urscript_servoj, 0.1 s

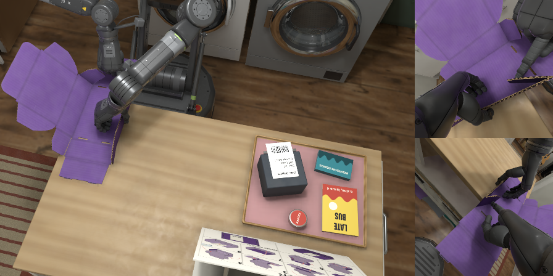R joints 66 29 -100 111 37 -72 79, 371 -41 843, -20 -5 -98, 95 24 -20, 0, tips 31 83 88, 30 146 94, 6 41 64, -9 38 58, -21 37 54. L joints 63 0 -63 35 74 -69 -58, 559 10 843, -4 23 -97, -11 97 23, 42, tips 15 -18 124, 21 -75 125, 4 -75 125, -12 -75 122, -28 -77 109. Torso joints 368. Base. Camera 1189 370 1988, -48 -5 -87, -19 98 5
servoj([1.1553, 0.5045, -1.7476, 1.9351, 0.6389, -1.2548, 1.3855]) # right
rq_move(255) # right
set_thumb([0.031, 0.083, 0.088]) # right
set_index([0.030, 0.146, 0.094]) # right
set_middle([0.006, 0.041, 0.064]) # right
set_ring([-0.009, 0.038, 0.058]) # right
set_little([-0.021, 0.037, 0.054]) # right
servoj([1.1082, 0.0074, -1.1017, 0.6120, 1.2979, -1.2080, -1.0072]) # left
rq_move(145) # left
set_thumb([0.015, -0.018, 0.124]) # left
set_index([0.021, -0.075, 0.125]) # left
set_middle([0.004, -0.075, 0.125]) # left
set_ring([-0.012, -0.075, 0.122]) # left
set_little([-0.028, -0.077, 0.109]) # left
set_torso([0.368])
set_base([0.000, 0.000, 0.0000])

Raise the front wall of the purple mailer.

servoj([1.1819, 0.4676, -1.7284, 1.8827, 0.6962, -1.2312, 1.3134]) # right
set_thumb([0.031, 0.083, 0.087]) # right
set_index([0.035, 0.149, 0.088]) # right
set_little([-0.021, 0.037, 0.055]) # right
servoj([1.1045, -0.0065, -1.1101, 0.5817, 1.2896, -1.1992, -1.0126]) # left
rq_move(120) # left
set_thumb([0.014, -0.018, 0.124]) # left
set_index([0.021, -0.088, 0.126]) # left
set_middle([0.003, -0.080, 0.127]) # left
set_little([-0.028, -0.078, 0.109]) # left
set_base([0.000, 0.000, -0.0001])
